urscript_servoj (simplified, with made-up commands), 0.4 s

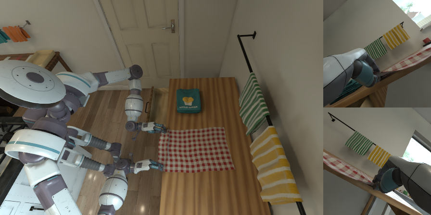R joints 83 49 -114 126 -51 -92 113, 597 -131 804, 81 1 -59, 59 0 81, 0, tips 21 47 154, 31 64 155, 6 63 155. L joints 83 49 -115 125 -53 -93 113, 597 138 805, 82 0 -57, -57 -1 -82, 0, tips 20 -51 151, 31 -68 154, 6 -64 153. Torso joints 435. Base. Camera 759 -404 1886, -15 57 -81, 99 9 -12
right: servoj([1.4492, 0.8612, -1.9876, 2.1905, -0.8955, -1.6037, 1.9670])
right: rq_move(255)
right: set_thumb([0.021, 0.047, 0.154])
right: set_index([0.031, 0.064, 0.155])
right: set_middle([0.006, 0.063, 0.155])
left: servoj([1.4560, 0.8630, -2.0079, 2.1835, -0.9219, -1.6277, 1.9796])
left: rq_move(255)
left: set_thumb([0.020, -0.051, 0.151])
left: set_index([0.031, -0.068, 0.154])
left: set_middle([0.006, -0.064, 0.153])
set_torso([0.435])
set_base([0.000, 0.000, 0.0000])

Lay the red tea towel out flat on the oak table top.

right: servoj([1.4414, 0.8546, -2.0091, 2.1807, -0.9197, -1.6195, 1.9793])
right: set_thumb([0.023, 0.072, 0.146])
right: set_index([0.029, 0.048, 0.149])
right: set_middle([0.007, 0.056, 0.151])
left: servoj([1.4343, 0.8561, -2.0121, 2.1745, -0.9434, -1.6447, 1.9802])
left: set_thumb([0.023, -0.064, 0.146])
left: set_index([0.030, -0.056, 0.150])
left: set_middle([0.006, -0.061, 0.151])
set_base([0.000, 0.000, 0.0001])
